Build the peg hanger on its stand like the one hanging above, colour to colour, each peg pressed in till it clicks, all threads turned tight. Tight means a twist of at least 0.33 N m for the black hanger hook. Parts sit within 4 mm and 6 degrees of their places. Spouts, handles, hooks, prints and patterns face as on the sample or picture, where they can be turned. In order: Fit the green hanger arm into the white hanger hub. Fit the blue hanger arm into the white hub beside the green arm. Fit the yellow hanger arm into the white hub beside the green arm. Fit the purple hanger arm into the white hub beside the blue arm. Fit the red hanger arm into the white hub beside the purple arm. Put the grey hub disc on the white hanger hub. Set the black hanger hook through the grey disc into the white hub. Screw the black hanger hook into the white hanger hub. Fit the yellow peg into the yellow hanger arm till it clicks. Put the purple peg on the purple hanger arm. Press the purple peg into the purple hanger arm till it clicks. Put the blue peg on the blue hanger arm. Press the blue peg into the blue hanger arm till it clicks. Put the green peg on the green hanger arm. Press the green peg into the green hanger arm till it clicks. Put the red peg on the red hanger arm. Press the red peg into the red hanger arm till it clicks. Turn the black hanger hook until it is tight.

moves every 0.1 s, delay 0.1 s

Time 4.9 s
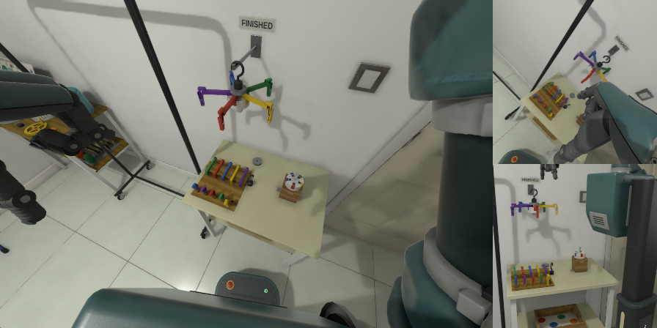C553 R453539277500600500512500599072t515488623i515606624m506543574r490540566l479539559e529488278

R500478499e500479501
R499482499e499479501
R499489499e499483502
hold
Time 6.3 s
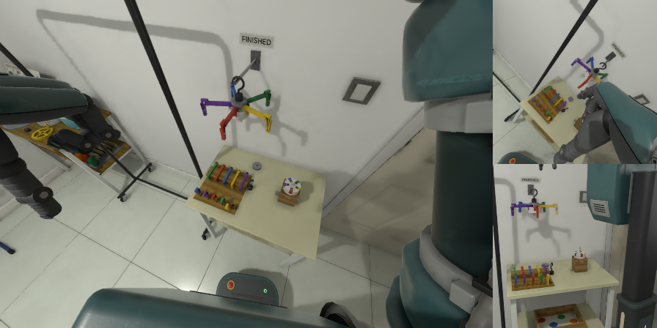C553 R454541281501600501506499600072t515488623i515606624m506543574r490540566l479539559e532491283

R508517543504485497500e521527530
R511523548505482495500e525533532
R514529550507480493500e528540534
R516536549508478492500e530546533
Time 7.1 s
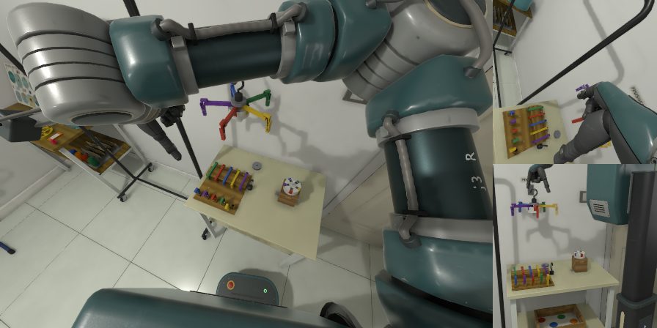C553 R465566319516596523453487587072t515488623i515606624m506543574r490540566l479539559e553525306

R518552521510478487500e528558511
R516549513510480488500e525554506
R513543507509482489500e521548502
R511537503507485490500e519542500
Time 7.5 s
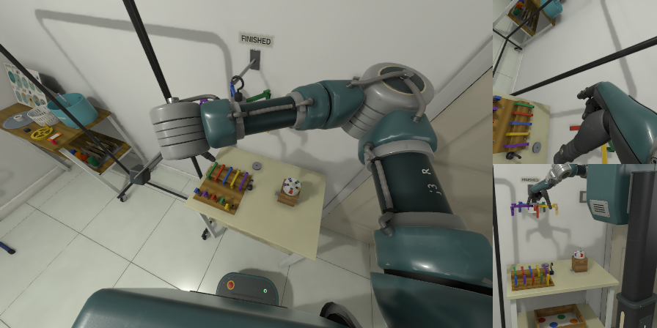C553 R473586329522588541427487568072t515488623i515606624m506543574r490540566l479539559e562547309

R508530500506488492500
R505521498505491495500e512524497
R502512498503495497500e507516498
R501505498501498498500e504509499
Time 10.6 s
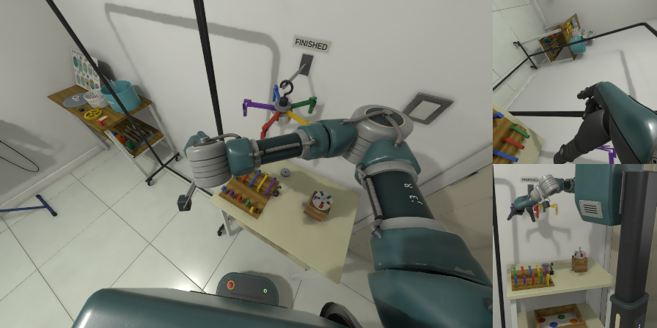C553 R476597329524582552416491554072t515488623i515606624m506543574r490540566l479539559e566557308

R500500503t500502501i500498501
R501503508t500507502i500493502
R504515515500500499500t500512501i500488501
R506530520t500513500i500489500
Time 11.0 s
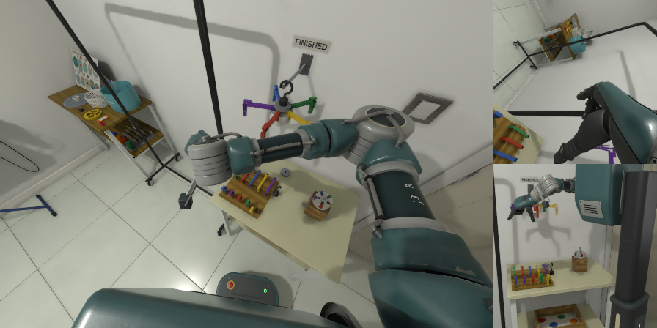C553 R477598332524582552416491554064t515492624i515599626m506543574r490540566l479539559e568558308

R506539521t500509500i500492499
R506541520500500499500i500491500e508522495
R506541518i499488500e506520495
R506542517t500502498i500488500e505519495
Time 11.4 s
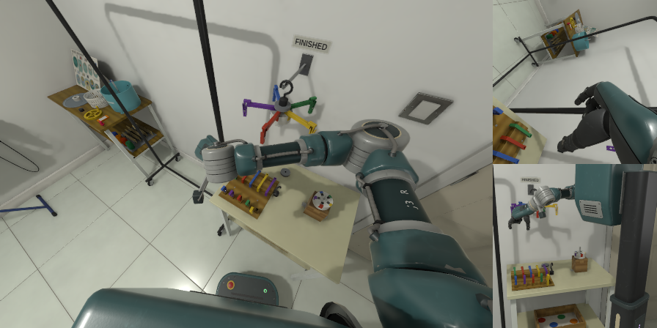C553 R480613341526582551416492554045t515504626i515586626m506543574r490540566l479539559e570567306

R506542518500499499500t500508499i500489500
R507541519t500510500i500488500
R508540521t500511500i500492500
R508539522501500499500t500511500i500494500
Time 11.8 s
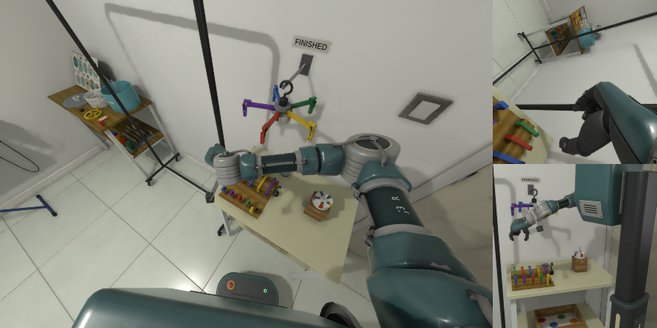C553 R483630349526582551416494553029t515512624i515570626m506543574r490540566l479539559e572575304

R507537524t500510500i500496500e496515497
R507537525t500510500e494513498
R507536526500500499500t500508498i501489497m500500499r500500499
R508537525t500501500i500499500m500500501r500501500
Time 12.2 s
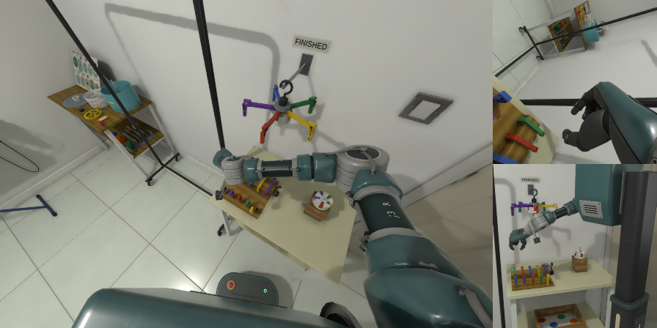C553 R486645359527581552416494553014t515525624i515565626m506543574r490540566l479539559e570581303

R506537523t500501500i500500499m500500501
R506539521t501512497i501491497m500500499r500500498l500500499
R504539516t500502500i499503500m500501500r499500500l500500501
R502537511500499499500i499506502l500500501e484518495
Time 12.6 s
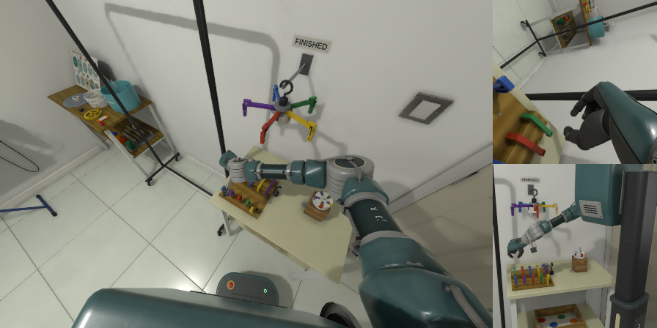C553 R489661369528581552416495553002t516533623i516557623m506543574r490540565l479539559e565589300

R501528505m500500501r500500501e487513496
R500518502e491509497
R500509499e496506497
Re498503499
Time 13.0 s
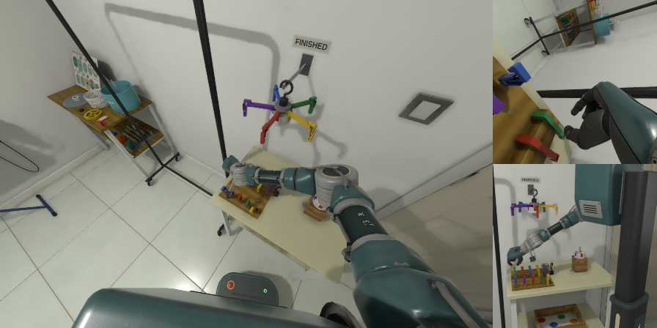C553 R490671371528581552415496553011t515529624i515565626m506544575r490540566l479539560e561593299

hold
R499499500
hold
R499502500
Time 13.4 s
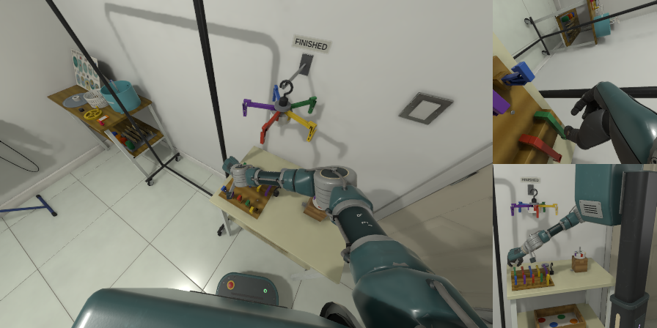C553 R490672371528581552415496553011t515528624i515565626m506544575r490540566l479539560e561594299

R500507500
R501512500501501501500
R501514500
R501515500
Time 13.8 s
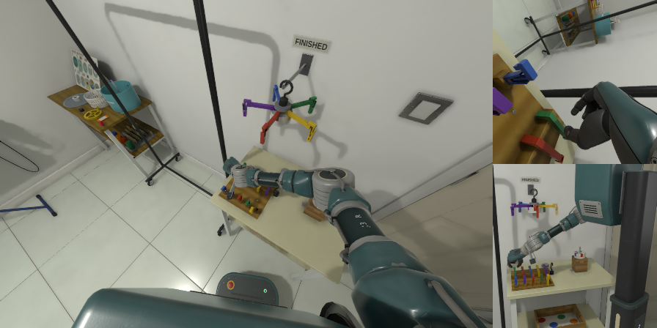C553 R490675372528581552416495553011t515528624i515565626m506544575r490540566l479539560e560597297

R500515500
R499516499
R499513499
R499509499t500505500i500494500
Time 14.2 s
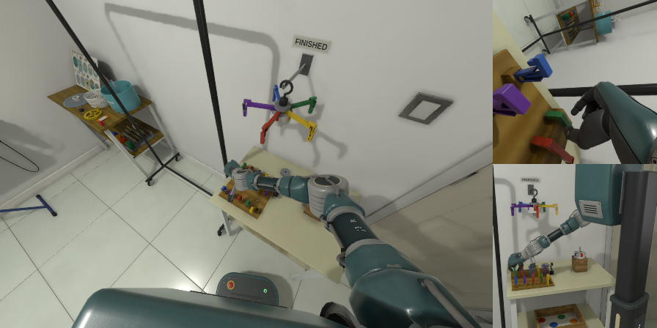C553 R491681372528581552416495554011t515528624i515565626m506544575r490540566l479539560e557601295

R499504499
Ri501494500
R499500499t500504500i501494500
Ri501494500
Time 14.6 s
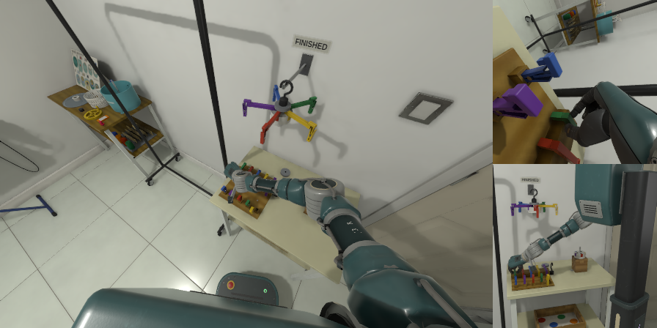C553 R491683372528581552416494553003t515533624i516559626m506544575r490540566l479539560e556602295

Rt500499500i500497499
R500500499t501504499i501494498m500500499r500500499l500500499
Rt501510497i501490496m500500497r500500497l500500497
Rt501514495i502488495l501500497
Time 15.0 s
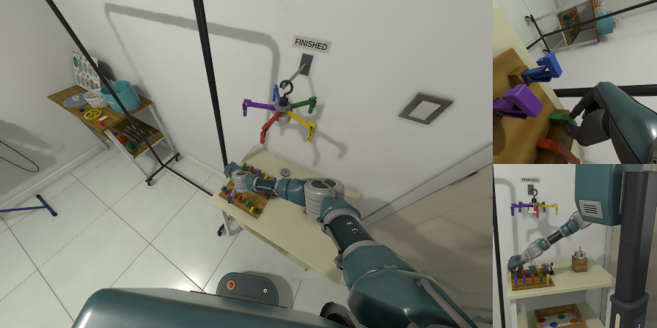C553 R491683372528581552416494553002t515533624i516556626m506544574r490540566l479539559e556602295

Rt501513496m500500497r500500497l501501497
Rt501513496i502487496m500500497r500500497l501501497
Rm500500497r500500497
Rm500500497r500500497l500500498
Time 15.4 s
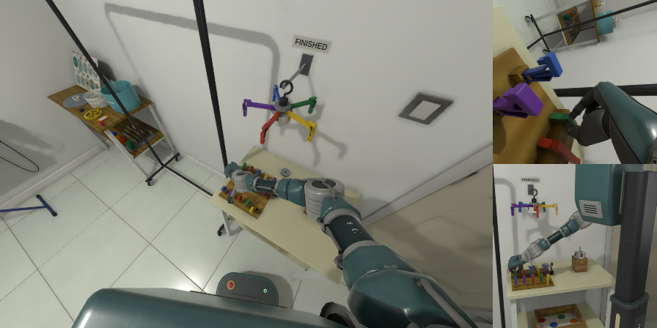C553 R491683372528581552416494553000t515535624i516556626m506544570r490540561l479540555e556602295

hold
Rt502513496i502487495m500500497r500501497l500500498
R500500499
Rm500500497l500501498
R500499499m500500497r499501498
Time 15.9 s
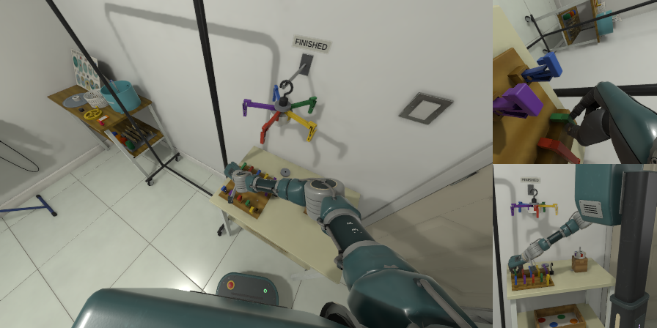C553 R491683372528581552416494553000t515534624i516555626m506544566r490541558l479540552e557602295

R499493499e501493504
R500486499
R502480498m500501499r500502499l500501500
R507479496500501500500
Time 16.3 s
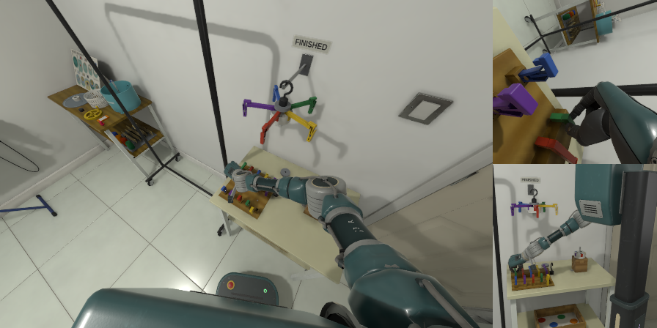C553 R491680372528581552416494553000t515534624i516555626m506544563r490542556l478541551e559599296

R520476490500504500500
R535473484501507499500e541485497
R546476480501509499500e547486492
R550480481500509499500e546487488
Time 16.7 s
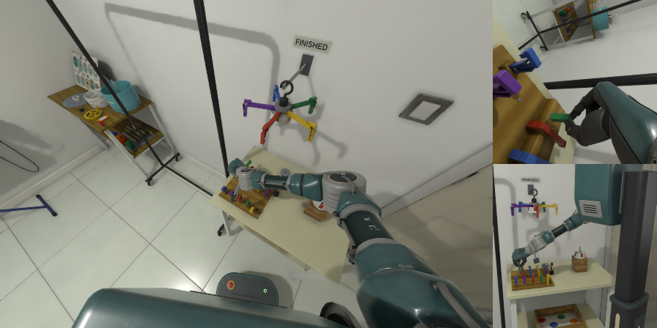C553 R501670367531580551419494559001t515534624i516555626m506545563r490543556l478542551e574593295

R552484482500508499500e544489484
R552485484500508499500e542488482
R552486484501509499500e540488480
R552487484500509499500e538488478
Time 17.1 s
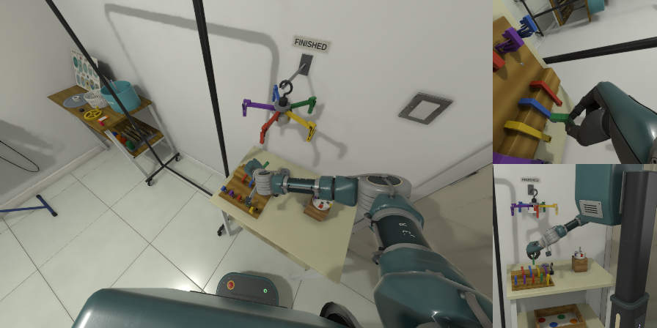C553 R522664361537580547426495568001t515534624i516555626m506545563r490543556l478542551e591589288

R552487484500508499500e537487476
R553488484500508499500e535486474
R553488484501509499500e533486472
R552487484501509499500e531485471
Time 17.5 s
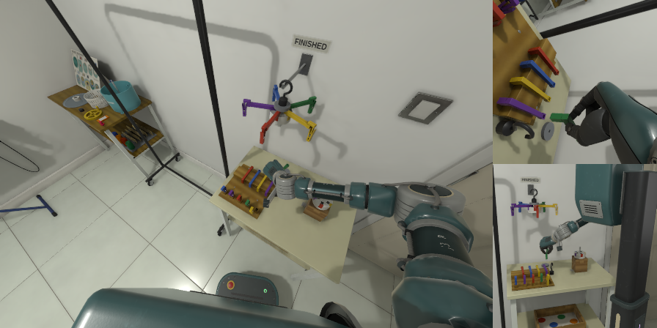C553 R544659354543579543435495576001t515534624i516555626m506545563r490543556l478542551e606583278

R551487484500509499500e529485470
R552487483500509499500e527484469
R551488481500509499500e526483467
R551488479500509499500e523483466
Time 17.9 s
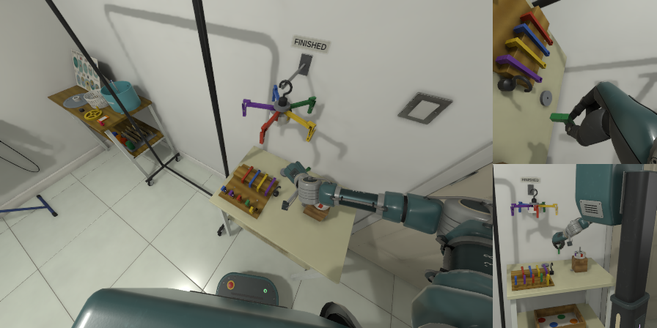C553 R566654348549579538445494583001t515534624i516555626m506545563r490543556l478542551e617577265

R550489476500510499500e521484464
R548490474501511499500e519485463
R543495471501510499500
R537500471500509499500
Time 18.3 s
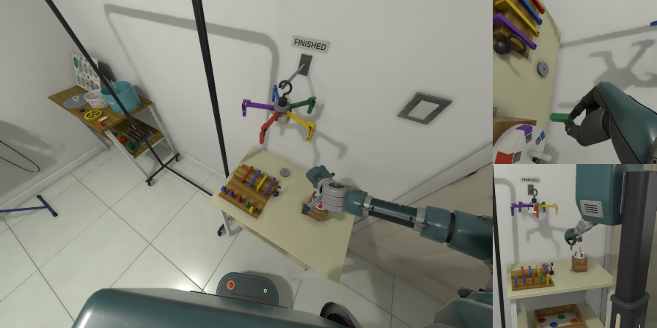C553 R586650338554578531457494590001t515534624i516555626m506545563r490543556l478542551e624571251

R524505478500506499500
R511508487
R502507494
R500504498
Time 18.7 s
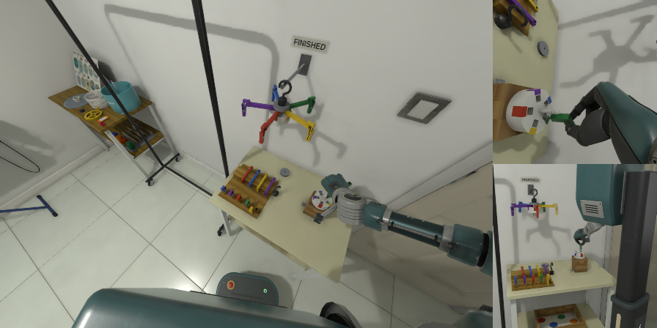C553 R595652331556578527463494593001t515534624i516555626m506545563r490543556l478542551e626570245

hold
hold
hold
R498500499500501501500
R498500498502501503500
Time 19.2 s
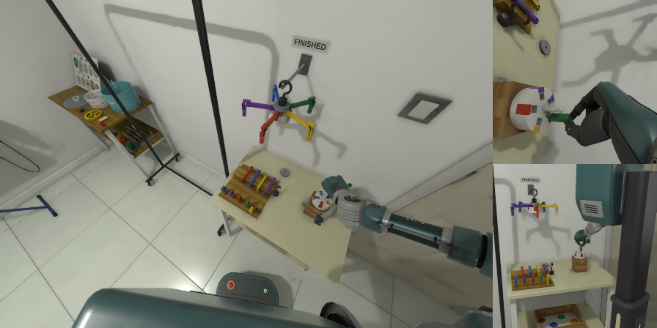C553 R595653331557578527463494593001t515534624i516555626m506545563r490543556l478542551e626570245

R498501498503501504500
R498501498
R498501499
R499502500
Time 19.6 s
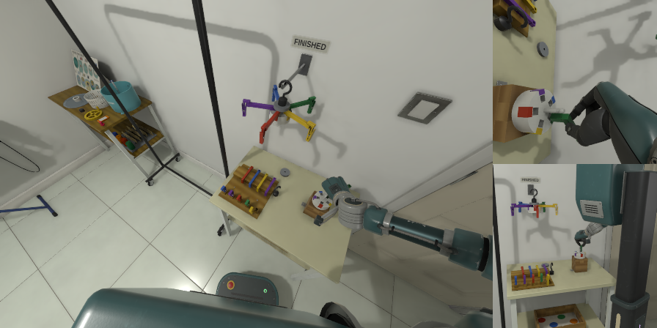C553 R595654330554579529464490593001t515534624i516555626m506545563r490543556l478542551e626571244

R499503500
R499505499
R499505499
R499505499
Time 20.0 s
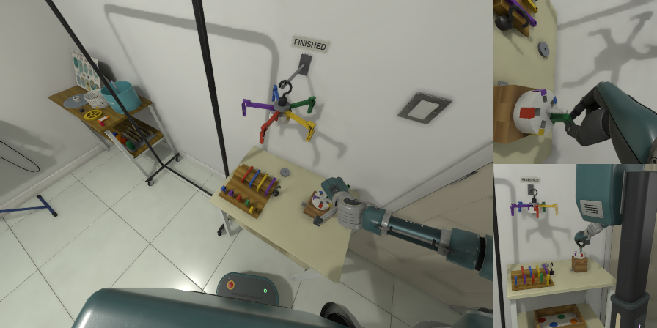C553 R595655330554579529465491593001t515534624i516555626m506545563r490543556l478542551e626572245

R499505499
R499506499
R499506499
R499505499
